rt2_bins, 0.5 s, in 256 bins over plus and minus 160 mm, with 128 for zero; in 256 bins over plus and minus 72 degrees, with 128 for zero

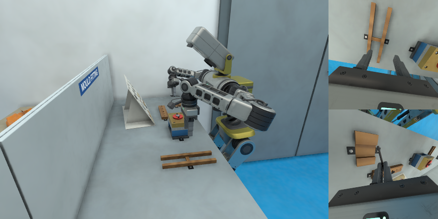R 254 -370 94, 3 57 -82, -40 76 51, 4. L 317 303 147, 0 0 -100, -1 -100 0, 60. Base. Camera 524 1054 568, -12 -92 -38, -99 14 -3

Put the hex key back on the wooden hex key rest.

0 123 108 79 120 149 97 255 128 128 128 128 128 128 115 128 128 128
